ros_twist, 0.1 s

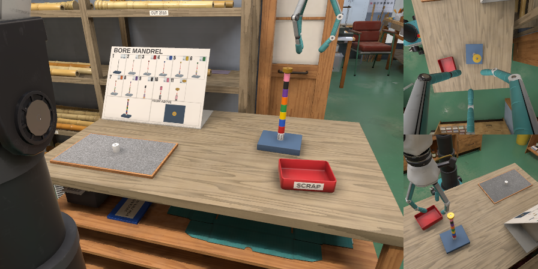R 620 -424 1074, -1 0 -100, 72 -69 -1, 57, tips 0 -34 200, 31 18 200, -30 17 200. Camera -212 -249 1210, 89 12 -43, 13 -99 -2

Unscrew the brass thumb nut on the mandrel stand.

twist: {linear: {x: 0.066, y: 0.039, z: -0.001}, angular: {x: 0.07, y: 0.03, z: -0.69}}
gripper: {position: 0.049}
thumb: {thumb_x: 0.000, thumb_y: -0.072, thumb_z: 0.020}
index: {index_x: 0.070, index_y: 0.040, index_z: 0.020}
middle: {middle_x: -0.078, middle_y: 0.039, middle_z: 0.017}
